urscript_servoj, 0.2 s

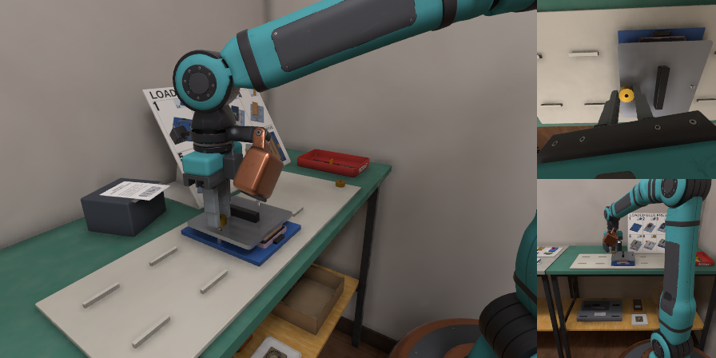R joints -19 -1 110 0 71 -164, 604 185 70, 0 0 -100, 5 -100 0, 25. Camera 321 574 321, 40 -84 -36, -90 -43 -1
servoj([-0.3293, -0.0095, 1.9176, -0.0010, 1.2329, -2.8627])
rq_move(197)

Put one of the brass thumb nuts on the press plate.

servoj([-0.3299, -0.0076, 1.9235, -0.0010, 1.2251, -2.8616])
rq_move(208)
